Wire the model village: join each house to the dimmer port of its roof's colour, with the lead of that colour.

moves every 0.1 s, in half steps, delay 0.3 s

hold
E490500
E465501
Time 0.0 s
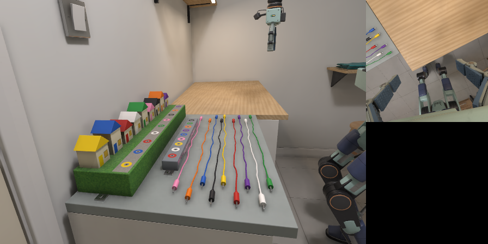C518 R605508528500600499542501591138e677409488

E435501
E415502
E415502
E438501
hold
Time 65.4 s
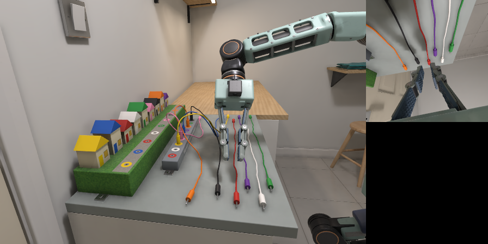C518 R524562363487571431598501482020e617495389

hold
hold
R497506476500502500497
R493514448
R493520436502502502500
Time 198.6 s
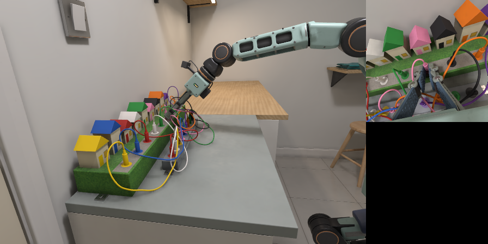C518 R483556444430571513521503598019e611500398

hold
R494484499500500500496
R488466501
R488466501
R490474502
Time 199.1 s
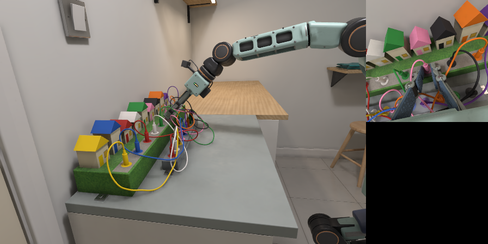C518 R482555443430571513521503598018e610500398

R494484501
hold
hold
hold
R500498500500500500492
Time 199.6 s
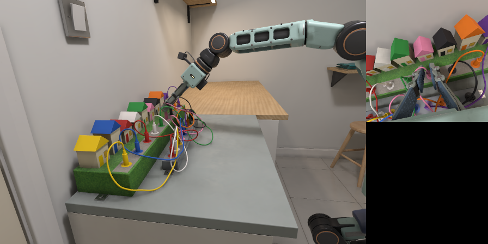C518 R480549444431571512521503598016e608502398

hold
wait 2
R500502500
R500508500
R500516500
R500526500
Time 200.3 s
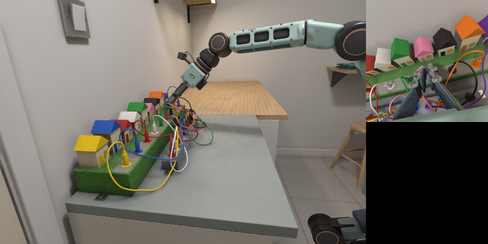C518 R480550444431571513521503598007e608502398

R500538500
R500554500
R500560498
R498556498
R498546498
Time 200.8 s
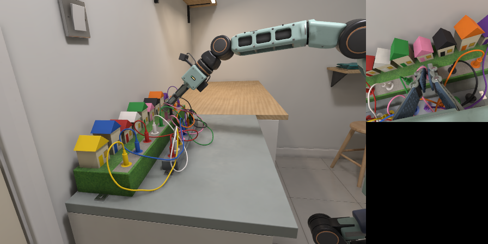C518 R480551444429569513521503598007e609501398

R498528498
R498516498
R498508498
R498506498
hold
